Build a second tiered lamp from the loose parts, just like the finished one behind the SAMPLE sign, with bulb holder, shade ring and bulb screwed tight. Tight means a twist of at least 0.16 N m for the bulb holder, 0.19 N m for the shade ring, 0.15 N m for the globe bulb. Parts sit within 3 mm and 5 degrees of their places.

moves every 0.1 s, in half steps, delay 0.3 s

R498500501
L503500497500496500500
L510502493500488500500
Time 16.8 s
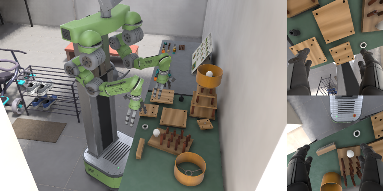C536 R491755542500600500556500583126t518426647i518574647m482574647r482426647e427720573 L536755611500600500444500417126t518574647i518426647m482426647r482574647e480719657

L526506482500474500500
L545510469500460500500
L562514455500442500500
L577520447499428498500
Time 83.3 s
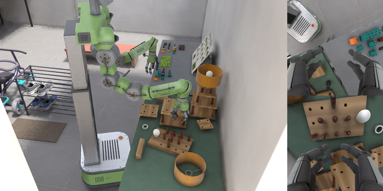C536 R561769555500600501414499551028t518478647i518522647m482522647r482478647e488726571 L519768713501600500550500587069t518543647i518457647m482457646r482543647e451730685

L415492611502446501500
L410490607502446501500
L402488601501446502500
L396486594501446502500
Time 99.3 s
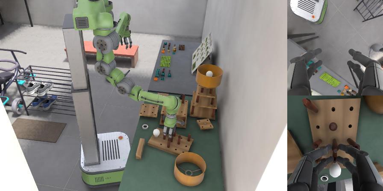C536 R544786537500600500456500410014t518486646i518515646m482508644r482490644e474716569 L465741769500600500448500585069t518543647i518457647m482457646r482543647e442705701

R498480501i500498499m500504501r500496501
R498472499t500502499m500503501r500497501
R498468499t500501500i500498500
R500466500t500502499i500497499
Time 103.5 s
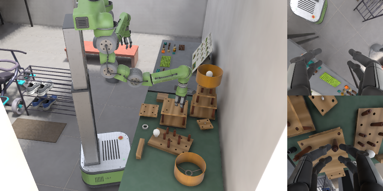C536 R565761582500600500456500410021t518482647i518519647m482516646r482482646e489707581 L465741769500600500448500585069t518543647i518457647m482457646r482543647e442705701

hold
hold
hold
hold
Rt500500499
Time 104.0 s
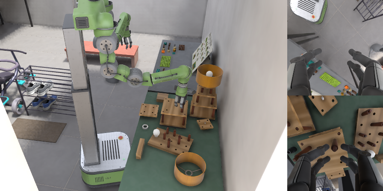C536 R565761582500600500456500410029t518478647i518522647m482522646r482478646e489707581 L465741769500600500448500585069t518543647i518457647m482457646r482543647e442705701

R498492499
R498480499
R498468499
R499458496
R497458488500508500500
R493466477500524500500
R490484457500546500500
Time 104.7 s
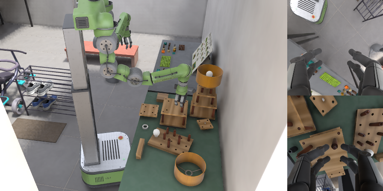C536 R565756582500600500456500410029t518478646i518522647m482522646r482478646e489705581 L465741769500600500448500585069t518543647i518457647m482457646r482543647e442705701

R486500437500568500500
R485516423501582502500
R488528420501588502500
R495534423500590500500
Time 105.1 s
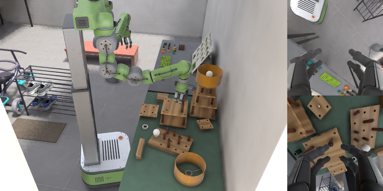C536 R564751576501600500436500423029t518478646i518522647m482522646r482478646e488705578 L465741769500600500448500585069t518543647i518457647m482457646r482543647e442705701

R500540425498590501500
R502544427498590501500
R505546428498590501500
R505546430499590498500
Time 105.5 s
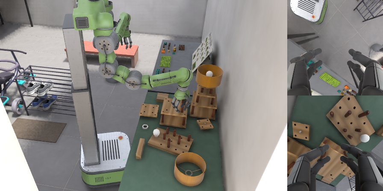C536 R562757560500600501403500476029t518478646i518522647m482522646r482478646e488709572 L465741769500600500448500585069t518543647i518457647m482457646r482543647e442705701

R505546430499590498500
R502546433498586499500
R499540438498578499500
R496530449499562498500
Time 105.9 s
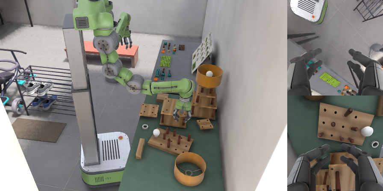C536 R563766545500600501408499539029t518478646i518522647m482522646r482478646e491712567 L465741769500600500448500585069t518543647i518457647m482457646r482543647e441705701

R497518466499542498500
R497510482498524501500
hold
R498500499499502498500
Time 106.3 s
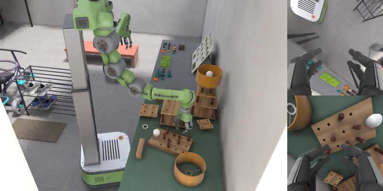C536 R564774534500600501439499579029t518478646i518522647m482522646r482478646e492713562 L465741769500600500448500585069t518543647i518457647m482457646r482543647e441705701

hold
hold
R498510501
R498522501
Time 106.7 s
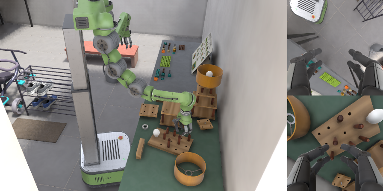C536 R563775532500600500445500583029t518478646i518522647m482522646r482478646e492713562 L465741769500600500448500585069t518543647i518457647m482457646r482543647e442705701

R498536501
R500540500
R498534501
R498524501
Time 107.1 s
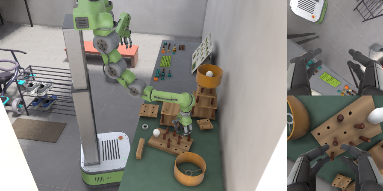C536 R563779532500600500445500583029t518478646i518522647m482522646r482478646e492714562 L465741769500600500448500585069t518543647i518457647m482457646r482543647e442705701

hold
hold
hold
R498500499
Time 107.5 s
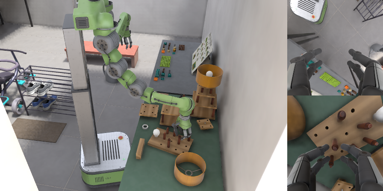C536 R563785532500600500444500583029t518478646i518522647m482522646r482478646e493715562 L465741769500600500448500585069t518543647i518457647m482457646r482543647e442705701

Rt500502500i500496499m500498500r500502500
Rt500504500i500494499m500496500r500505500
R498502501
Rt500504500i500496500m500496500r500505500
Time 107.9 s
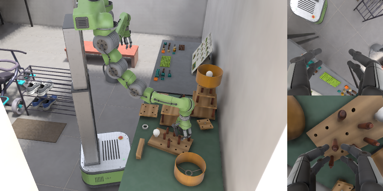C536 R563785532500600500444500583029t518478646i518522647m482522646r482478646e492715562 L465741769500600500448500585069t518543647i518457647m482457646r482543647e442705701

Rt500501500i500499500m500499500r500502500
Rt500504499i500494498m500494498r500507498
Rt500499500i500499500m500500501r500501500
Rt500503499i500495499m500496499r500505499
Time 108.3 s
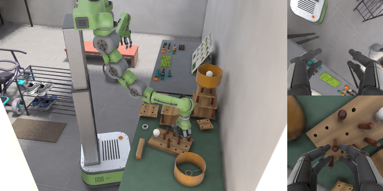C536 R563786532500600500444500583018t518483646i518517646m482517646r482484646e492715562 L465741769500600500448500585069t518543647i518457647m482457646r482543647e442705701

Rt500505498i500493498m500494498r500505498
hold
R499496498t500505499i500493498r500504499
R500488500
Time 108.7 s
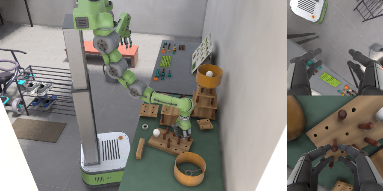C536 R563786532500600500444500583015t518483646i518514646m482514646r482488646e492715562 L465741769500600500448500585069t518543647i518457647m482457646r482543647e442705701

R498478501m500499500r500502500
R498470501t500506498m500499500
R498464501t500505499i500494498m500500501r500499500
R496460507t500503499i500495498m500502501
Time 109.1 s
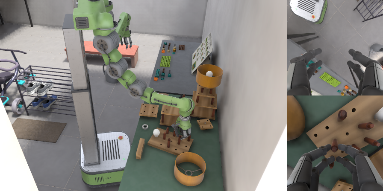C536 R564784532500600500444500583014t518484646i518514646m482509644r482492644e492715562 L465741769500600500448500585069t518543647i518457647m482457646r482543647e442705701

R494454523t500502499i500496499m500503501r500497501
R489446549t500502499i500497499m500504501r500496501
R483440573i500498499
R480438597501500502500r500498501e478496539
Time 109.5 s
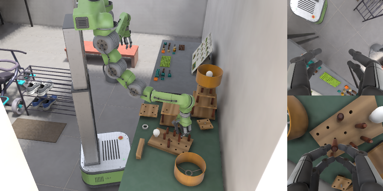C536 R563776534501600500445501583015t518484646i518514646m482510645r482492644e491714563 L465741769500600500448500585069t518543647i518457647m482457646r482543647e442705701

R479440610t500504499i500495498m500499500r500501500
R481444616t500505499i500493498m500496499r500504499
R483452617
R490456619
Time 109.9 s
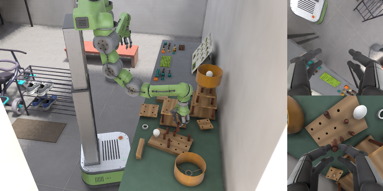C536 R560765550501600499445501583015t518484646i518515646m482513645r482489645e485714571 L465741769500600500448500585069t518543647i518457647m482457646r482543647e441704701

R493462623t500503498i500495498m500501500r500499500
R491468623t500502499i500496499m500502501r500498501
R487470624i500497499m500503501r500497501
R483474625i500498499m500503501r500497501
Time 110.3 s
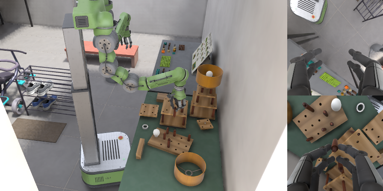C536 R558755574501600499445501583014t518484647i518514646m482509644r482492644e483713579 L465741769500600500448500585069t518543647i518457647m482457646r482543647e441704701

R480482620t500502500
R480498599t500501500m500502501r500498501
R485512573
R491524540
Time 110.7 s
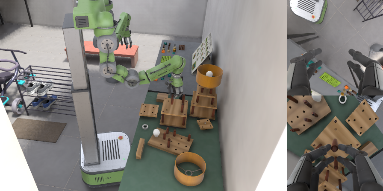C536 R555749600500600499445501583015t518484646i518515646m482512645r482489645e483711587 L465741769500600500448500585069t518543647i518457647m482457646r482543647e441704701

R496526514i500498500
R498518501i500499500m500501500r500499500
hold
hold
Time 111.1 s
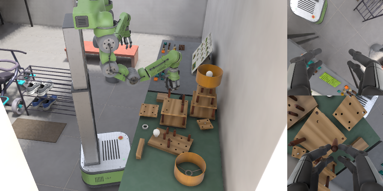C536 R553753613500600499445500583016t518484647i518515646m482514646r482488646e483714591 L465741770500600500448500585069t518543647i518457647m482457646r482543647e441704701

hold
R498510499
R498522501
R498526501
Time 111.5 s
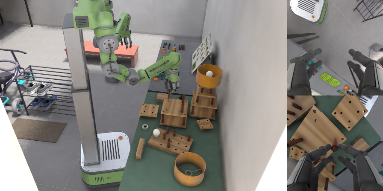C536 R553754614500600500445500583016t518484647i518515647m482514646r482487646e483714591 L465741769500600500448500585069t518543647i518457647m482457646r482543647e441704701

R499522498
R499518496
R499514496
R498508499
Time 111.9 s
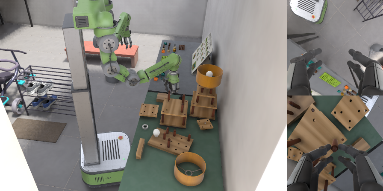C536 R553758614500600500445500583016t518484647i518515647m482514646r482487646e482716591 L465741769500600500448500585069t518543647i518457647m482457646r482543647e441704701

R498502499
hold
hold
Rt500501500i500499500
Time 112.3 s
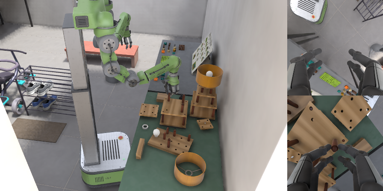C536 R553761614500600500445500583016t518484647i518515647m482514646r482487646e482717590 L465741769500600500448500585069t518543647i518457647m482457646r482543647e441704701

Rt500501500i500499500
Rt500499500i500501500m500501500r500499500
Rt500498500i500502500m500502500r500498500
Rt500497500i500503500m500503500r500497500
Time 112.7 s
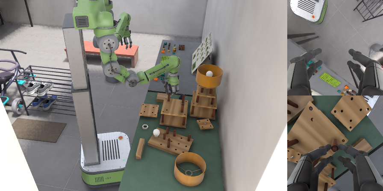C536 R553761614500600500445500583016t518484647i518516647m482514646r482487646e482717590 L465741769500600500448500585069t518543647i518457647m482457646r482543647e441704701

Rt500496500i500504500m500505500r500494500
Rt500496499i500505499m500505500r500493500
Rm500504500
Rt500499500i500502500
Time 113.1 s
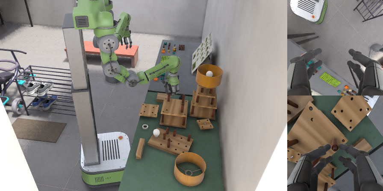C536 R553761614500600500445500583022t518480647i518518647m482517646r482484646e482717590 L465741769500600500448500585069t518543647i518457647m482457646r482543647e441704701

hold
Rm500501500
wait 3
R498492499
R498480499
R499468498
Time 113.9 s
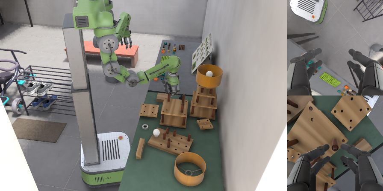C536 R553761614500600500445500583028t518478647i518522647m482522646r482479646e482717590 L465741769500600500448500585069t518543647i518457647m482457646r482543647e441704701

R499458496
R499462482
R499472459500504500500
R498494428500508500500e493492475
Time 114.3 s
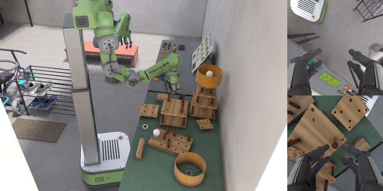C536 R553755614500600500444500583028t518478647i518522647m482522646r482479646e483715591 L465741769500600500448500585069t518543647i518457647m482457646r482543647e441704701

R498516397500512500500e486502465
R496530376500516500500
R493538365500518500500
R489536360498518501500
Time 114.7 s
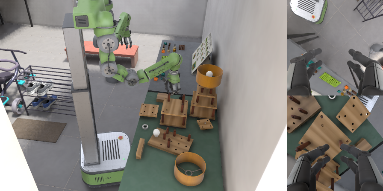C536 R553753601500600500449500586028t518478647i518522647m482522646r482479646e480713586 L465741770500600500448500585069t518543647i518457647m482457646r482543647e441704701

R485536359498518501500
R483534359498518501500
R484534361498516499500
R486536361498516499500
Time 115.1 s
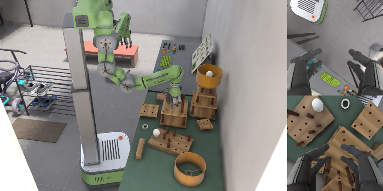C536 R551761572500600501460499592028t518478647i518522647m482522646r482479646e477717578 L465741769500600500448500585069t518543647i518457647m482457646r482543647e441704701

R488538362498518499500
R491536372498518501500
R493534386498514501500
R494528414498510499500
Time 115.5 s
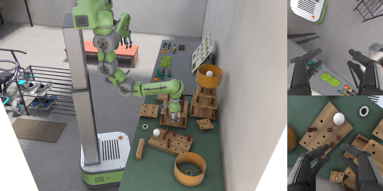C536 R548768544500600501472499596028t518478647i518522647m482522646r482479646e477718570 L465741769500600500448500585069t518543647i518457647m482457646r482543647e441704701

R495520445498508499500
R496512472
R499504488
hold
